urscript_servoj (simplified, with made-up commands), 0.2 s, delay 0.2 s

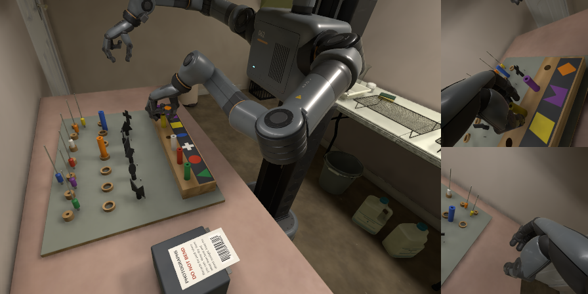R joints 27 96 -21 102 -98 59 -153, 558 -368 1021, 0 1 -100, 99 -10 0, 34, tips 16 21 123, 26 72 124, 6 73 125, -13 40 67. L joints 60 40 -76 125 29 -75 68, 470 -75 910, 6 1 -100, -85 52 -5, 28, tips 17 -24 123, 25 -67 124, 6 -69 124, -13 -42 61. Torso joints 625. Base. Camera 621 606 1315, -40 -69 -60, -90 43 10
right: servoj([0.4747, 1.6711, -0.3715, 1.7734, -1.7094, 1.0347, -2.6656])
right: rq_move(163)
right: set_thumb([0.016, 0.021, 0.123])
right: set_index([0.026, 0.072, 0.124])
right: set_middle([0.006, 0.073, 0.125])
right: set_ring([-0.013, 0.040, 0.067])
left: servoj([1.0522, 0.6920, -1.3233, 2.1754, 0.5040, -1.3066, 1.1923])
left: rq_move(181)
left: set_thumb([0.017, -0.024, 0.123])
left: set_index([0.025, -0.067, 0.124])
left: set_middle([0.006, -0.069, 0.124])
left: set_ring([-0.013, -0.042, 0.061])
set_torso([0.625])
set_base([0.000, 0.000, 0.0000])

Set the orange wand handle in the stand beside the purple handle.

right: servoj([0.4793, 1.6661, -0.3736, 1.7716, -1.7134, 1.0387, -2.6654])
right: rq_move(162)
right: set_thumb([0.017, 0.021, 0.123])
left: servoj([1.1140, 0.7372, -1.2113, 2.1624, 0.6779, -1.2942, 1.0766])
left: rq_move(151)
left: set_thumb([0.017, -0.019, 0.123])
left: set_index([0.026, -0.074, 0.124])
left: set_middle([0.006, -0.075, 0.124])
left: set_ring([-0.013, -0.041, 0.066])
set_base([0.000, 0.000, -0.0003])
